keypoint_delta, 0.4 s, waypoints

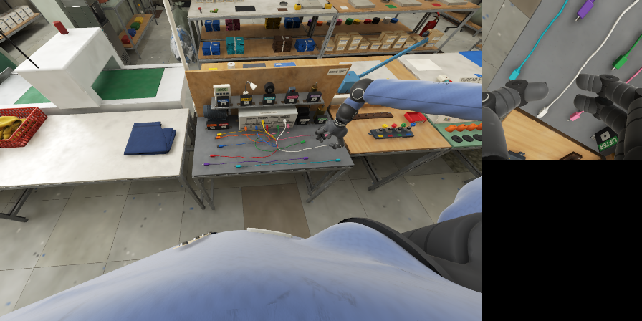R 505 763 586, 10 99 7, -66 1 75, 33, tips 0 -28 159, 15 27 160, -15 27 160. Base. Camera 877, 0 85 52, 100 1 0

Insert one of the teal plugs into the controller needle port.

R584560452485500480526501492t500500500i500500500m500500500 B500500500
